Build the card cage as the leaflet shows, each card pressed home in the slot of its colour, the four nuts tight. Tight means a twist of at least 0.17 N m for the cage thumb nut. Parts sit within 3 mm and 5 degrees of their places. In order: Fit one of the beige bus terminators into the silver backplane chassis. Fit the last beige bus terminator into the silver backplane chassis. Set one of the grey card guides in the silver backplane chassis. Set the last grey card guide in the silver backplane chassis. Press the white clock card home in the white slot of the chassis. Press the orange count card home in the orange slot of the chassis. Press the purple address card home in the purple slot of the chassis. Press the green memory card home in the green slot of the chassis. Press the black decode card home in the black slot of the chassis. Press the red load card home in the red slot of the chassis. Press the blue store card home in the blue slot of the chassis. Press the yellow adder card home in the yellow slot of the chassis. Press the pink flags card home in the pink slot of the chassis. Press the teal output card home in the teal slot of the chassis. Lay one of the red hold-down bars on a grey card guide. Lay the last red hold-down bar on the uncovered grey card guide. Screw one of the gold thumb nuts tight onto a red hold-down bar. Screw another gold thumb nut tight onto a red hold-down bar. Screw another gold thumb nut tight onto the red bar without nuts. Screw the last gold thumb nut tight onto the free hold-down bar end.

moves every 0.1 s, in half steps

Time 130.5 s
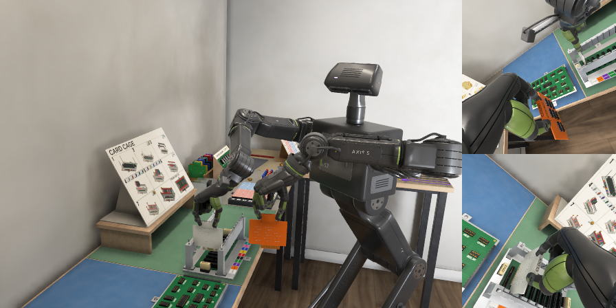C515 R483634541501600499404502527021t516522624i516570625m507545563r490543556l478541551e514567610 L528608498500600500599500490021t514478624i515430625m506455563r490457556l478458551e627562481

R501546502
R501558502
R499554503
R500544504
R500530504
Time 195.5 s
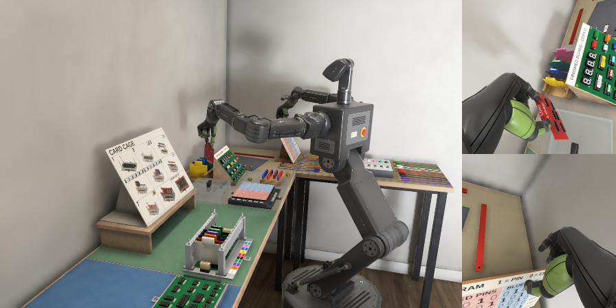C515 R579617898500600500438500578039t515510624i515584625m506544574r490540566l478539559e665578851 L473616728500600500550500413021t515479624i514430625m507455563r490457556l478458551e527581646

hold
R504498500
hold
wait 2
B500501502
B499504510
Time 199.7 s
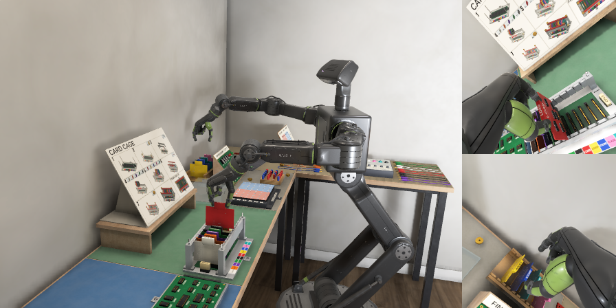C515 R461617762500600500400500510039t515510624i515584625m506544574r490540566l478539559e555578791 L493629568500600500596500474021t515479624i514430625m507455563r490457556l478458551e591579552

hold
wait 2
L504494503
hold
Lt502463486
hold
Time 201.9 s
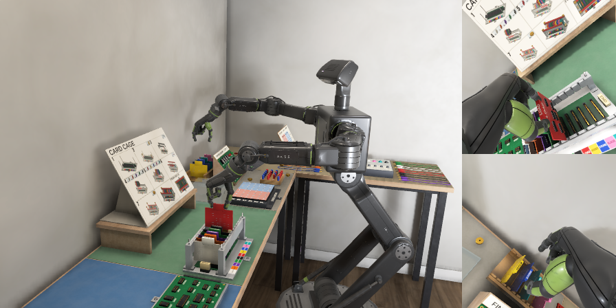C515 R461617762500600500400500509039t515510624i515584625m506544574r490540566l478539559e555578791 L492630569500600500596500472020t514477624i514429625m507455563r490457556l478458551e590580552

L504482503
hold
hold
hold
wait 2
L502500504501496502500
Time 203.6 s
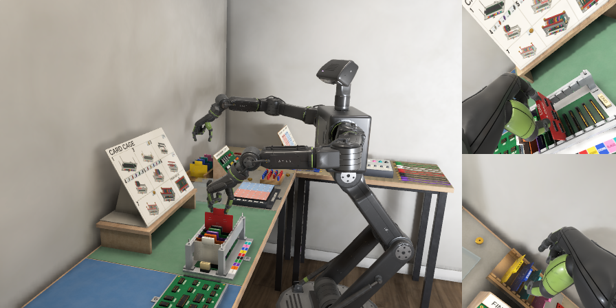C515 R461617762500600500400500510039t515510624i515584625m506544574r490540566l478539559e555578791 L492636569499600501597502474020t515477624i514429625m507455563r490457556l478458551e591581552

L501558497
L500554500
L501542502
L503530501
L503520501
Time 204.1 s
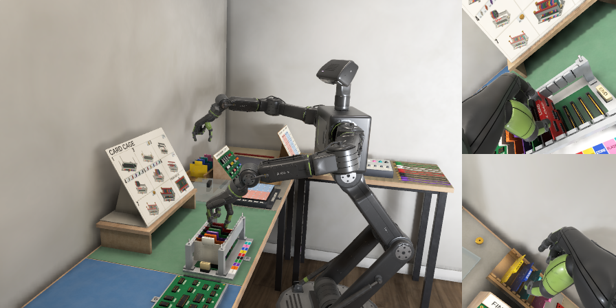C515 R461617762500600500400500510039t515510624i515584625m506544574r490540566l478539559e555578791 L492648568498600501597502475021t515478624i514430625m507455563r490457556l478458551e589583553

L504526500
L503526501
L503526501499500498500
hold
hold
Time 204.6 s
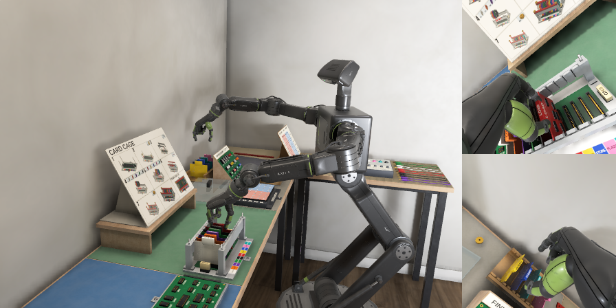C515 R461617763500600500400500509039t515510624i515584625m506544574r490540566l478539559e554578791 L492649568498600500597502475021t514479624i514431625m507455563r490457556l478458551e588583553

R498508501500502500500 L504510500t503472492i505528491
R497518506500504500500 L504496500t501490498i502510498
R497526511500506500500 L503494501t500501500i500499500
R500528513500508500500 L504490503t500503500i499497500
R502534517500508500500 L504464503t499504500i499495500
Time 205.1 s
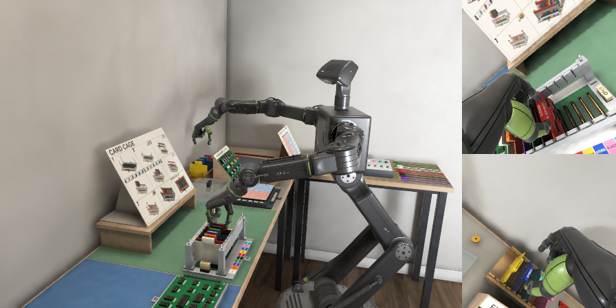C515 R460623764501600500401501514039t515510624i515584625m506544574r490540566l478539559e555581791 L492648568499600500597501475025t515481624i515428625m507455563r490457556l478458551e589583553

R501538520500508500500 L500438509501498502500t500511500i500487500m500501505r500502503l500502504
R499540521500510500500 L482444539501486502500i500489500m500502507r500501503l500501503
R499542521501510502500 L460466570500472500500t501506500i501493500m500502507r500502507l501502506e449474519
R497542520499510503500 L446492591500464500500m500500506r500500504l500500503
R496540518498508501500 L442506597500462500500m500500505r500500504l500500503
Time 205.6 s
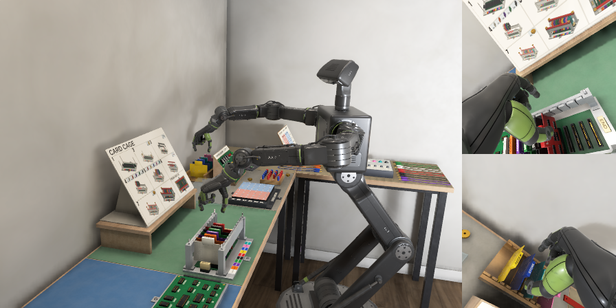C515 R459634769500600500403500523039t515510624i515584625m506544574r490540566l478539559e555585792 L484638581498600500600502492039t515491624i515417625m507457571r490459562l478460556e581578556

R498532514500506500500 L445514598500462500500r500500502l500500502
R501526511500506500500 L447512593501462502500r500500502
R503518510500506500500 L456510577501468502500e424492557
R502514508500504500500 L470508556501476502500r500501501l501500501
L485502528500486500500r500501501
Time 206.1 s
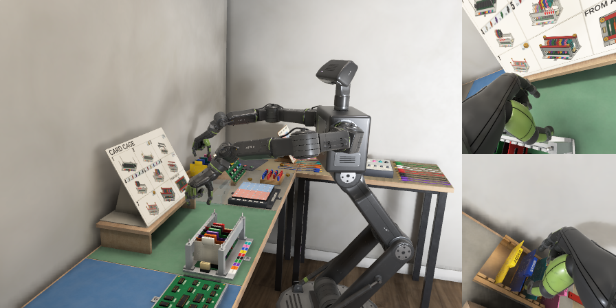C515 R458642773500600500404500528039t515510624i515584625m506544574r490540566l478539559e555588791 L471642603498600500597502522039t515491624i515417625m507457574r490459565l478460558e561576569

L497498508
R504496498 Lr500500501l500501501
Lr500500501
hold
hold
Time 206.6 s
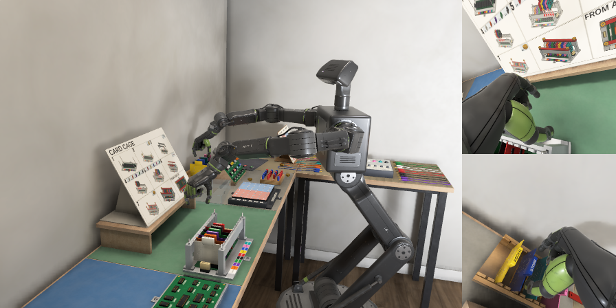C515 R459642773500600500404500528039t515510624i515584625m506544574r490540566l478539559e555588791 L471642604499600500597501525039t515491624i515417625m507457574r490460566l478461560e560576570

R502500499 L502500499
hold
R502498499
L502498499
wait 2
R499502503t500505500i500494500
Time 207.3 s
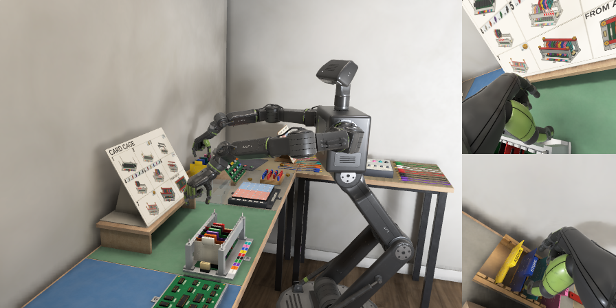C515 R458642773500600500404500528039t515510624i515583625m506544574r490540566l478539559e555588791 L471643604499600500597501525039t515491624i515417625m507457574r490460566l478461560e560576570

R497506506
R498514505
R500522504t500504500i500495500
R501524502i500495500
R503518501t500503500
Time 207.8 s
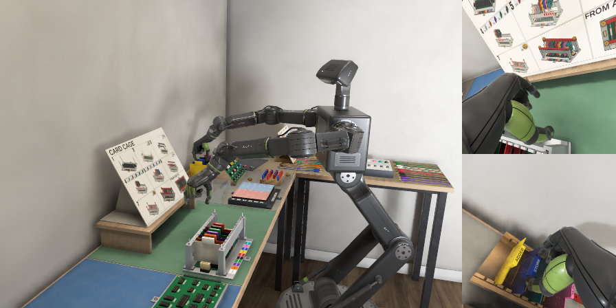C515 R457647774500600500404500528028t515516624i515575625m506544574r490540566l478539559e554590790 L470643604499600500597501524039t515491624i515417625m507457574r490460566l478461560e560576570

R503508501t500504500i500496500
Rt500504500i500496500
Rt500504500i500496500
Rt501500500i500496500
Rt501507499i501493499
Rt502522495i503480494m500500498r500500497l501500498
Rt503535489i505468488m500500497
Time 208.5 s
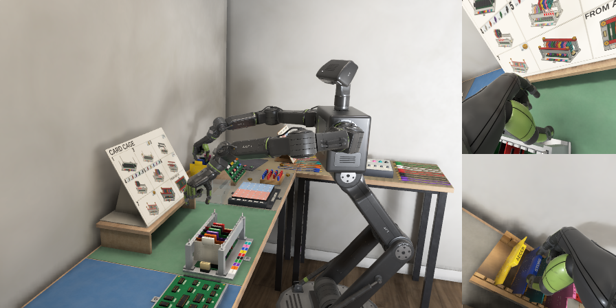C515 R457648774500600500404500528022t515520624i515570625m506543573r490540566l478539559e554591790 L471643604499600500597501524039t515491624i515417625m507457574r490460566l478461560e560576570

Rt503537487i505466486m500500497l501500497
Rt504538486i505465485m500500497r500500497
R502498499501500502500m500500497l500500498
Rm500500497r500500497l500500498
Rm500500497r500500497l500501498
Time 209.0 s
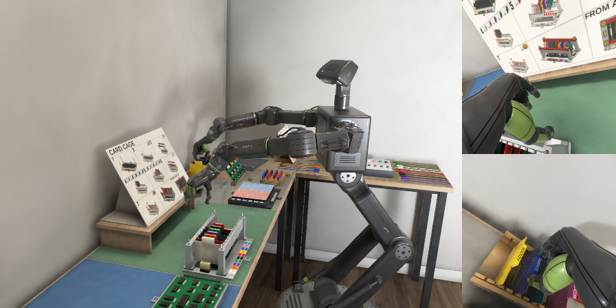C515 R457648774500600500404500528020t515522624i514570625m506544568r491540561l479540555e554591790 L471643604499600500597501524039t515491624i515417625m507457574r490460566l478461560e560576570

R503492501 L502496504
R503468501t504537486m500500497r500501497l500501498 L506488524
R502438499 L510476549
R505410493500498500500 L514466571
R510396484500494500500m500501498r499501498l500501498 L516462584
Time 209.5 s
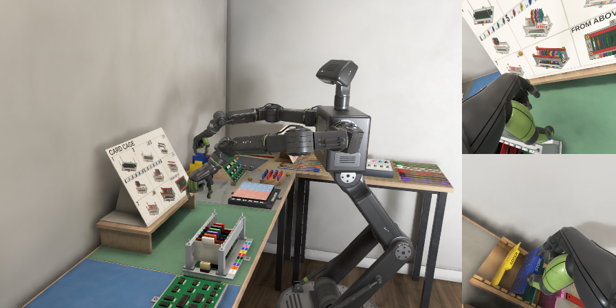C515 R458637773500600500404500527020t515522624i514570625m506544565r491541557l479541553e555586791 L472638613499600500597502524039t515491624i515417625m507457574r490460566l478461560e557574573

R513396469500490500500 L517460590e472474537
R516400456500486500500 L517458590e470470542
R516402449500482500500 L516460588e471474544
R517408451500482500500 L515462582e472478546
R515424459500486500500 L513470568e476482541
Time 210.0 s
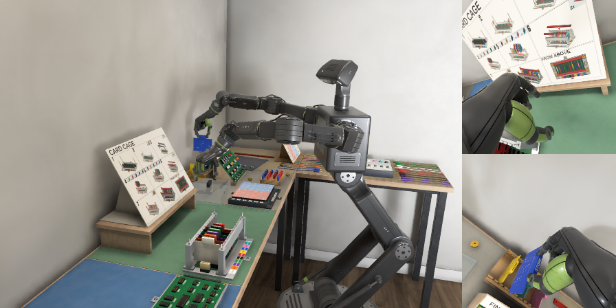C515 R461610762499600500401499514020t515522624i514570625m506545563r490542556l478542551e555576791 L476628637499600499597502525039t515491624i515417625m507457574r490460566l478461560e550568584

R512442471500490500500 L510476549501500502500
R508468485 L507486526
hold
R503498496t503537486r500501500
hold
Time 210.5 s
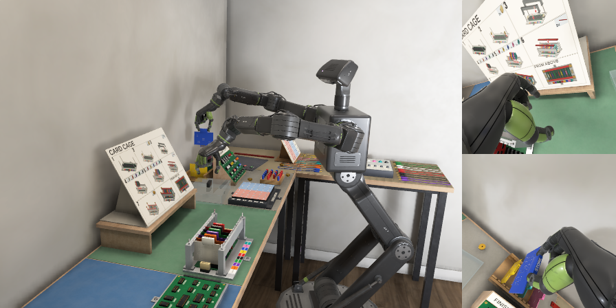C515 R463603758499600500400499510020t515522624i514570625m506545563r490542556l478542551e554573790 L477625644498600499597502525039t515491624i515417625m507457574r490460566l478461560e548566588

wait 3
L503498496
hold
R504496498
hold
hold
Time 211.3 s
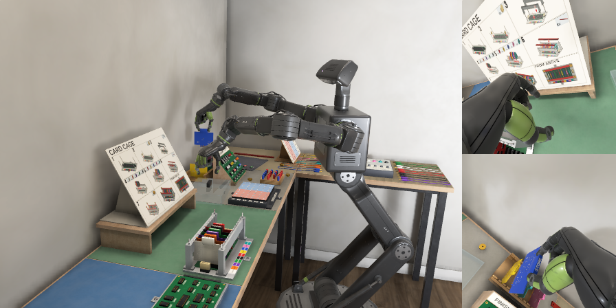C515 R463603758499600500400499510020t515522624i514570625m506545563r490543556l478542551e554573790 L477625644498600500597502525039t515491624i515417625m507457574r490460566l478461560e548566588

B500498497
B501494487
B503489472
B505483458
B506477447
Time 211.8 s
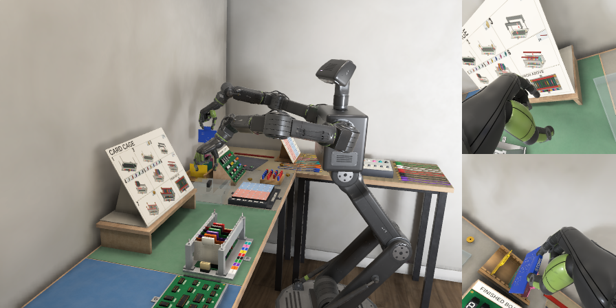C515 R468602774499600501401499517020t515522624i514570625m506545563r490543556l478542551e562573799 L473625658498600500599502517039t515491624i515417625m507457574r490460566l478461560e540566598

B506473438
Rt502537486 B506470431
B506469427
B506470428
B506471430
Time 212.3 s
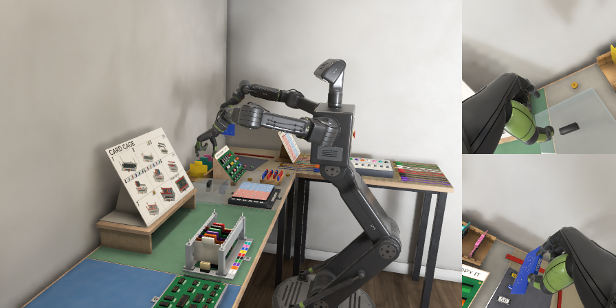C515 R494603828499600500409499542020t513522624i514570625m506545563r490543556l478542551e591573827 L470625715498600500600502491039t515491624i515417625m507457574r490460566l478461560e519566639

B506473436
B506477445
B505482457
B503487469
B501493484
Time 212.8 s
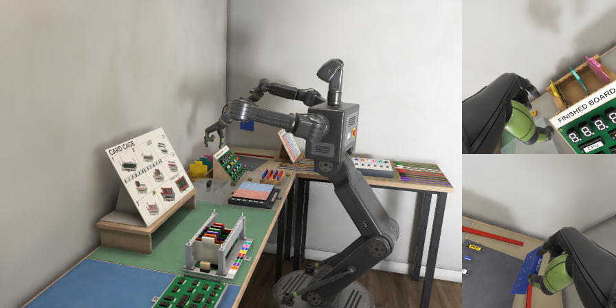C515 R521603861499600500418499558020t513522624i514570625m506545563r490543556l478542551e617573843 L476625754498600500596502473039t515491624i515417625m507457574r490460566l478461560e510566671

hold
hold
hold
hold
hold
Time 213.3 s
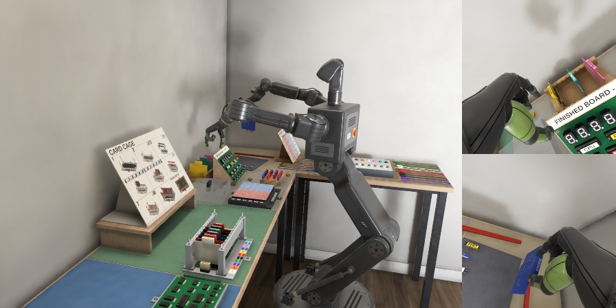C515 R523603862499600501419499559020t513522624i514570625m506545563r490543556l478542551e618573843 L477625756498600501596502472039t515491624i515417625m507457574r490460566l478461560e510566673

hold
Rt505537486
hold
hold
L465502507
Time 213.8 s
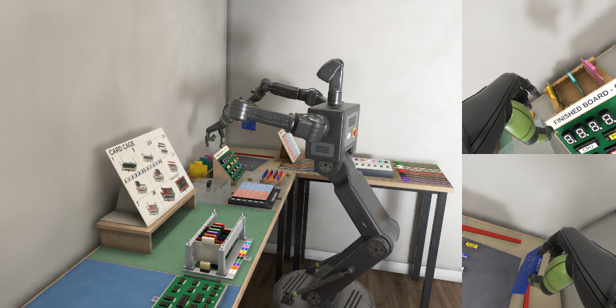C515 R523603863499600500419499559020t513522624i514570625m506545563r490543556l478542551e618573843 L477625757498600501596502472039t515491624i515417625m507457574r490460566l478461560e510566673

L430512518499500498500
L418542524
L423570522501500497500
L442576514e498546544
L465564507
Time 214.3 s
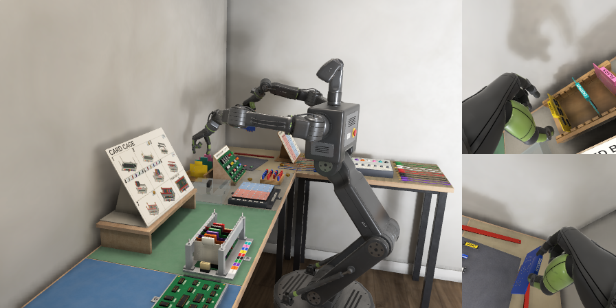C515 R523603863500600500419499559020t513522624i514570625m506545563r490543556l478542551e618573843 L458638762501600500596499472039t515491624i515417625m507457574r490460566l478461560e509575683

L488534502501500502500
L499510498
Rt506537486
L501500497
L501502497t500494500i500505500
